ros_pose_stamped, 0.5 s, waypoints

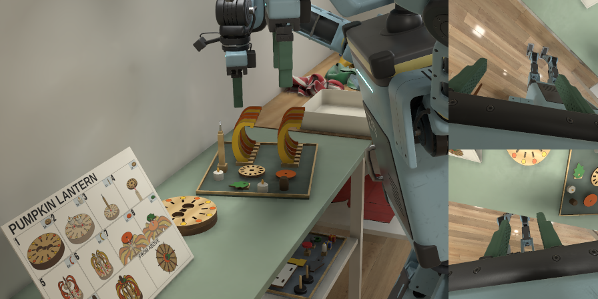R 392 -170 343, 0 0 -100, 0 -100 0, 43. L 323 288 530, 0 0 -100, 0 -100 0, 110. Base. Camera 407 1362 812, 1 -93 -36, -100 0 -5
right_pose: {position: {x: 0.3925, y: -0.1704, z: 0.3433}, orientation: {x: 1.000, y: 0.000, z: -0.002, w: 0.001}}
right_gripper: {position: 0.0426}
left_pose: {position: {x: 0.3226, y: 0.2877, z: 0.5298}, orientation: {x: -1.000, y: 0.000, z: -0.001, w: 0.000}}
left_gripper: {position: 0.1100}
base: {forward: 0.0000, left: 0.0000, turn_left: 0.000}

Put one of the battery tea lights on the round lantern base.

right_pose: {position: {x: 0.3761, y: -0.2844, z: 0.1910}, orientation: {x: 1.000, y: 0.000, z: -0.008, w: 0.001}}
left_pose: {position: {x: 0.3225, y: 0.2878, z: 0.5307}, orientation: {x: -1.000, y: 0.000, z: -0.001, w: 0.001}}
base: {forward: -0.0001, left: -0.0001, turn_left: 0.000}
